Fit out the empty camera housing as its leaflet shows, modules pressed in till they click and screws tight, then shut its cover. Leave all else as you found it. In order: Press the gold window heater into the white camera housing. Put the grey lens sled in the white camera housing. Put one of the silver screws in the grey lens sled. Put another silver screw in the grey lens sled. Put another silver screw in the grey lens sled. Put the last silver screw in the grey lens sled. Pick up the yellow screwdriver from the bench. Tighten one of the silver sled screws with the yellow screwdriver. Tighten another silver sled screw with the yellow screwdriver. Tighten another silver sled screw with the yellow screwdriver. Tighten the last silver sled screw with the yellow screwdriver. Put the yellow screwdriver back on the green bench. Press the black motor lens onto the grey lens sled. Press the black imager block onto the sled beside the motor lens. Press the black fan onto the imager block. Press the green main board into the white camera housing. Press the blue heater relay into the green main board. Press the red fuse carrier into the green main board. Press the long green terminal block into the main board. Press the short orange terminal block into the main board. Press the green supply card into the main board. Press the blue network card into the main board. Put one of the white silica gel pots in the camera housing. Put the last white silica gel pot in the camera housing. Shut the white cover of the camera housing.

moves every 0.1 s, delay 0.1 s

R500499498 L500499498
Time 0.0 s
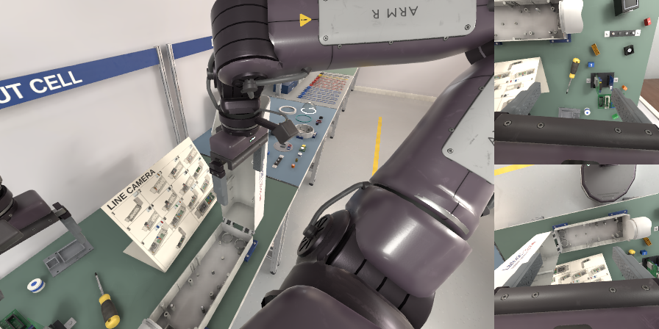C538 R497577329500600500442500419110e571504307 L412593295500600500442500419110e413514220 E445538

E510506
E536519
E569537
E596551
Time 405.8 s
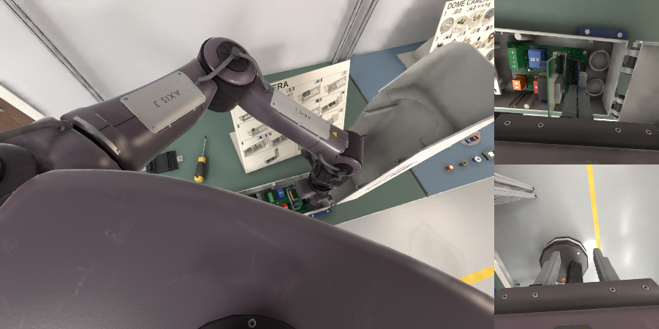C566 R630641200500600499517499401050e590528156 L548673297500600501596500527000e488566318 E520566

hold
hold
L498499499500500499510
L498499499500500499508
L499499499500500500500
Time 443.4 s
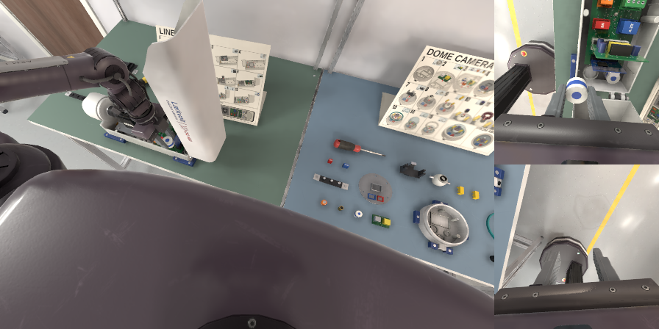C566 R631641201500600499517499401050e591528156 L436659341516599494535501594031e384553296 E520566

L513524507
L503524502
L499526498
L499525499
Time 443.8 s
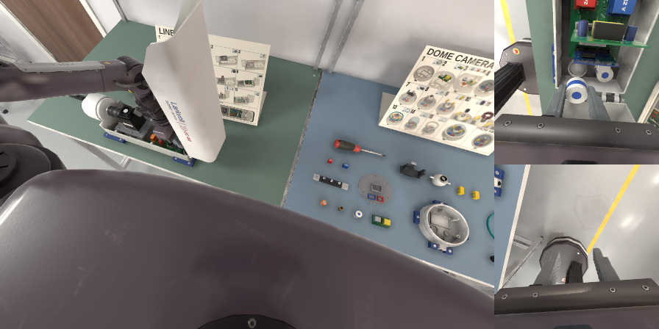C566 R631641200500600499517499401050e590528156 L443670345515599494535501594031e391558305 E520566

L499522500
L500518500
L500509499
hold
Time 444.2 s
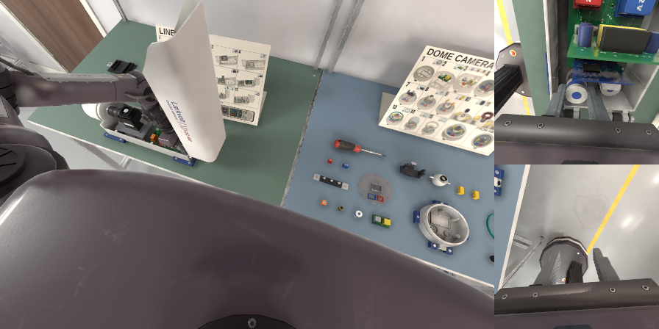C566 R631641200500600499517499401050e591528156 L443680346516599494535500594031e394563307 E520566

L499499499
hold
hold
hold
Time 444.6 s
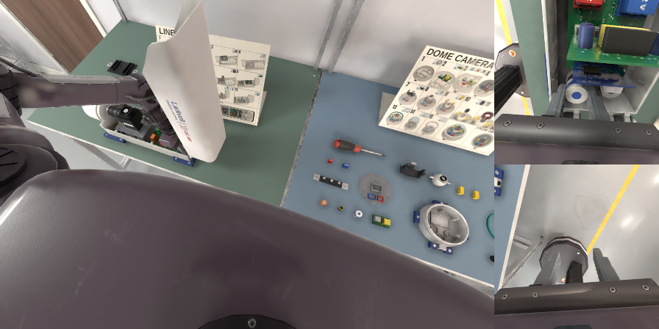C566 R631641200500600499517499401050e591528156 L443680346516599494535500594031e395563308 E520566

hold
L499499500
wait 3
L499500499
L499502499
L499504499
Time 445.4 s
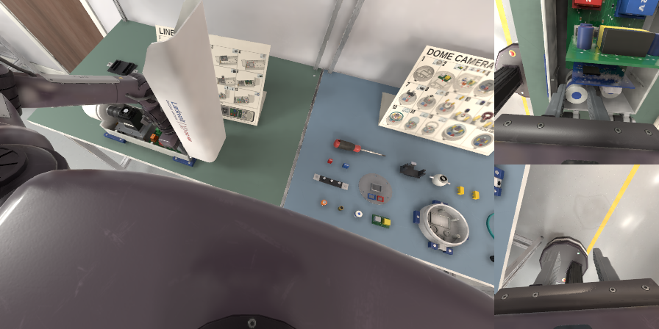C566 R631641200500600499517499401050e591528156 L443680346516599494535500594031e394563308 E520566

L500504499
L500504499
L499505499
L499505499
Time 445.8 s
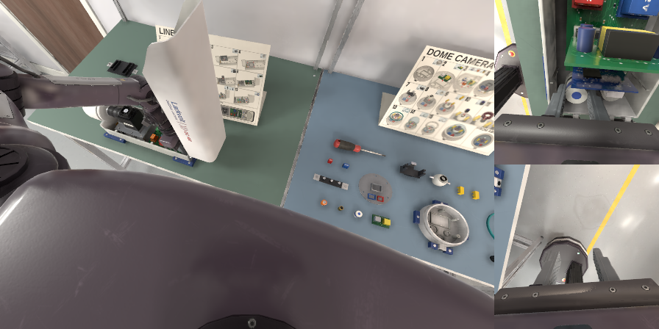C566 R631641200500600499517499401050e591528156 L443682346516599494535500594031e395564308 E520566

L500504499
L500504499
L499504499
L499503499
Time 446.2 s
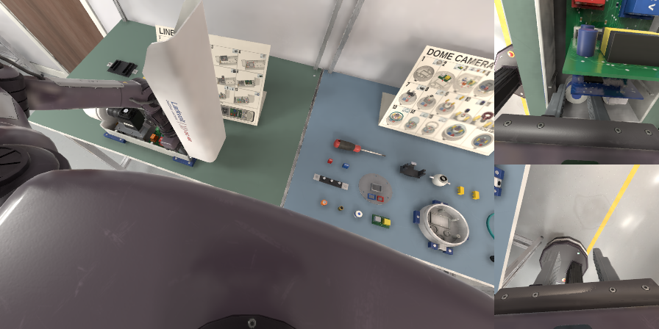C566 R631641200500600499517499401050e591528156 L443685346516599494535500594031e396565308 E520566

hold
hold
L499500499
hold
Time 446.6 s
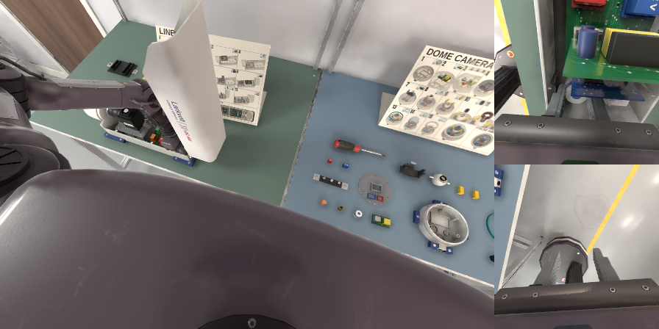C566 R631641201500600500517500401050e591528156 L443685346516599494535500594031e396565309 E520566

hold
hold
L499500499500499500510
L499500499500499500504
hold
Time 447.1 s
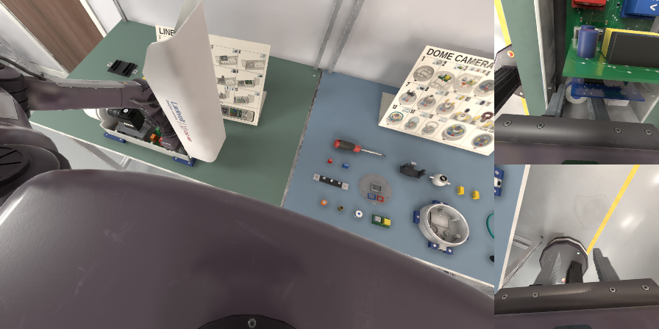C566 R631641200500600499517499401050e591528156 L443685346516599494534500594031e396565308 E520566

hold
hold
hold
L500498500
L500490500
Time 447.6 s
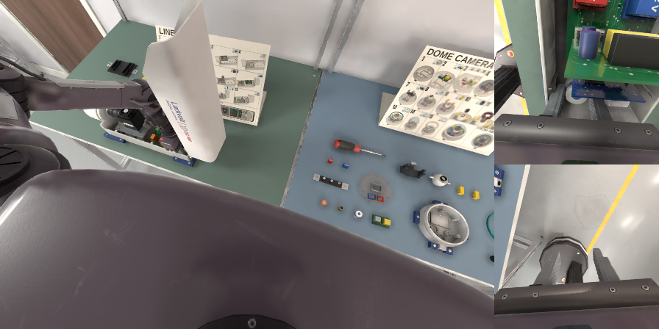C566 R631641200500600499517499401050e591528156 L443685346516599494534500594035e396565308 E520566

L500481499
L499470499
L499461499
L500457499
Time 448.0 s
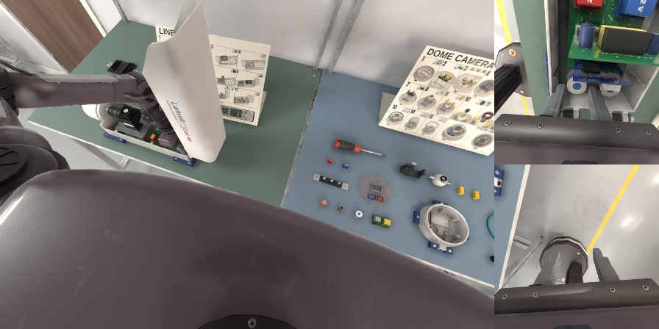C566 R631641200500600499517499401050e591528156 L443677346516599494534500594035e393562306 E520566

L500455499
L500454500
L499457499
L499467499
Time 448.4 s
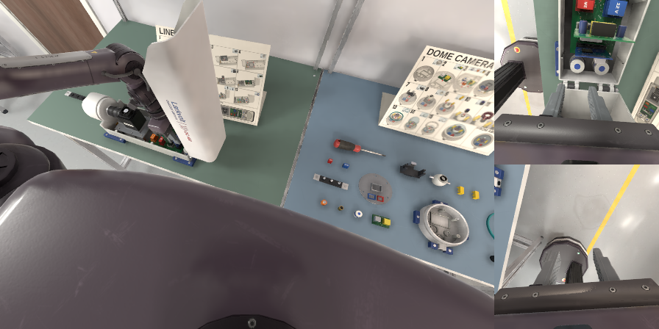C566 R631641200500600499517499401050e591528156 L443657346516599495534500594035e387555301 E520566

L500479499
L500489500
hold
hold
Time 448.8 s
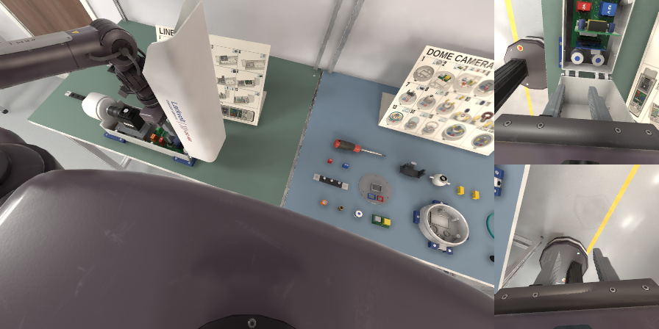C566 R631641200500600499517499401050e591528156 L443646346516599494534500594035e386552299 E520566

hold
hold
hold
B499502500
B497509500
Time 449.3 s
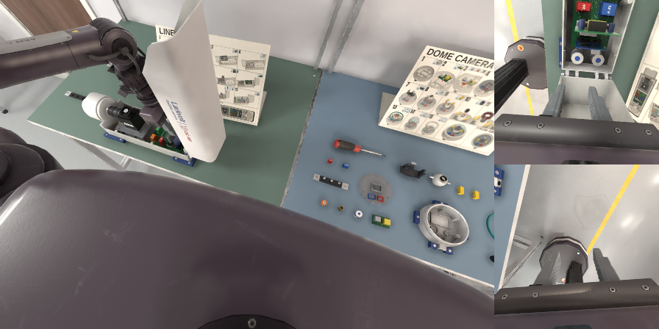C566 R631641200500600499517499401050e591528156 L443646346516599494534500594035e386552299 E520566

B494520500
B491530500
B488538501
L494501499500500499500 B486545501
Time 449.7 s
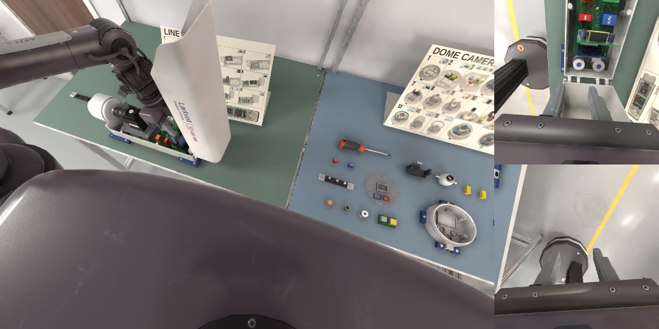C566 R629642201499600500517500401050e588528156 L441646346515599494534500594035e383552299 E520566

B484552500
B482556500
B481558501
B482558501
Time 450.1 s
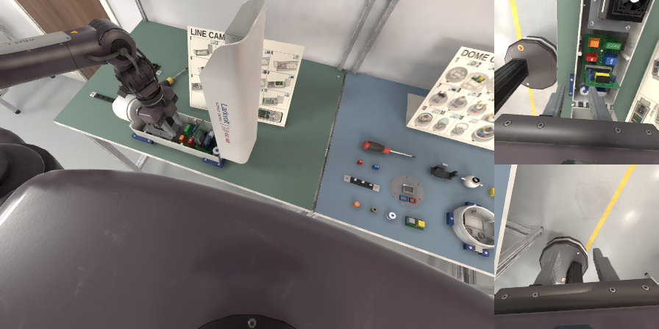C566 R630641200500600499517499401050e590528156 L443647346516599494534500594035e385552298 E520566

B482557500
B483554500
B484550501
B486544501
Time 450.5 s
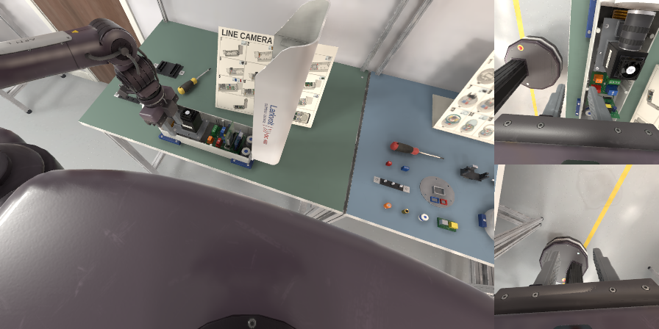C566 R631641200500600499517499401050e591528156 L443647346516599494534500594035e386552299 E520566

B489536500
B492528500
B494518500
B497508500
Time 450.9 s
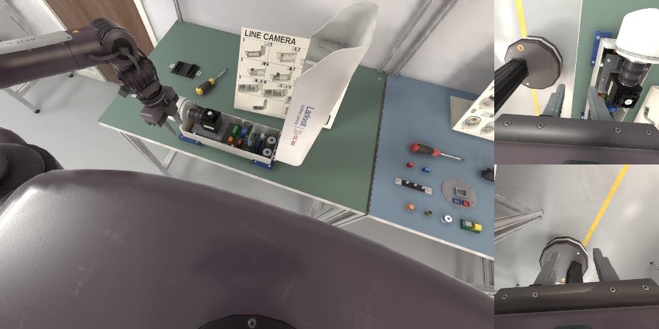C566 R632641200500600499517499401050e593528156 L444647346516598494534500594035e387552299 E520566

hold
hold
hold
hold
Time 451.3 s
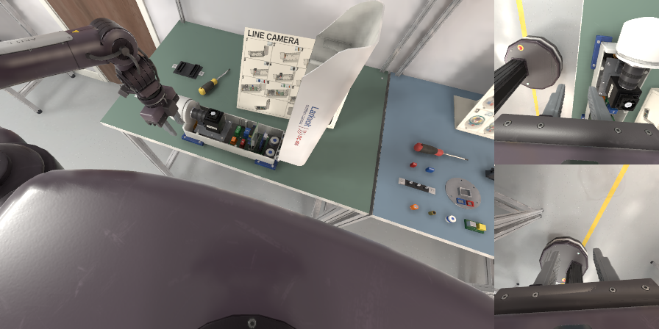C566 R631641201500600499517500401050e591528156 L443646346516599494534500594035e386552299 E520566

hold
hold
hold
hold
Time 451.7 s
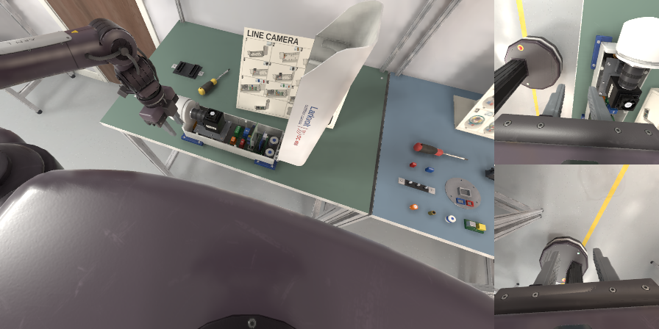C566 R631641200500600499517499401050e591528156 L443647346516599494534500594035e386552299 E520566

hold
L509490498502504499503
L518480498505509498505
L527470497508513497500
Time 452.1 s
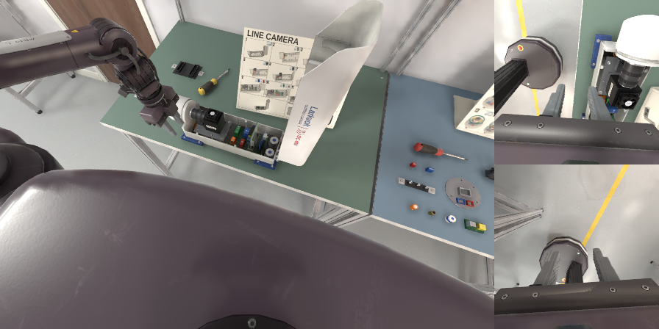C566 R631641200500600499517499401050e591528156 L444645345517598495537499593035e385552298 E520566

L535463496509516497508
L540458496510518496500
L543456496511520495504
L543456496511520496500
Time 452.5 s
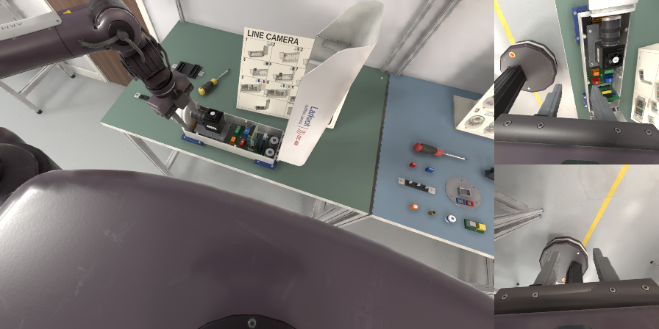C566 R631641200500600499517499401050e591528156 L459629344521598504557484581044e386550300 E520566

L543456496510520496503
L543455496510520495500
Re500499500 L542455496511520495500e515488518
L543455495511520495500e517481518
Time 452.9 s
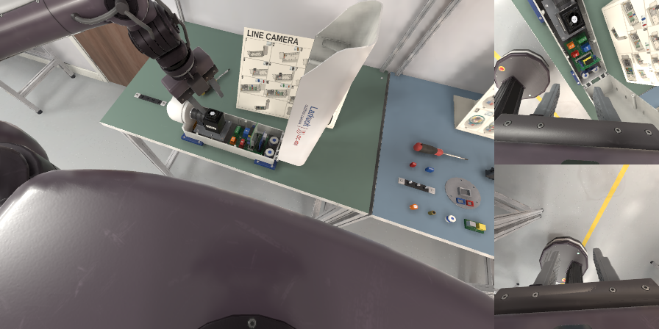C566 R631641200500600499517499401050e591528156 L479609343530595512577468555051e391548306 E520566

L543455494511520495500e518477517
L543455494511520496500e520475517
L542455495511520496503e522474515
L543455495510520495500e523477514
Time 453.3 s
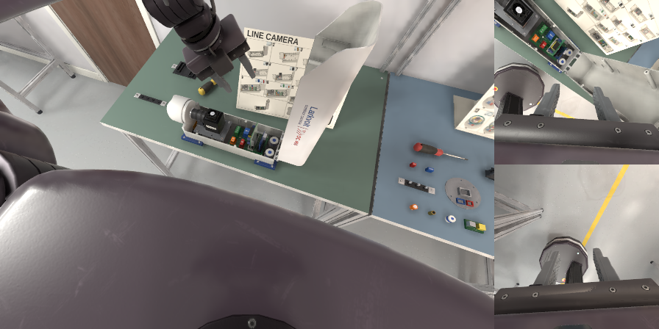C566 R631641200500600499517499401050e591528156 L499589341541590517587456522051e399538314 E520566

L542455494510519495500e525479513
L542454494511519495500
L542454494511520495500
L542454494511520495500
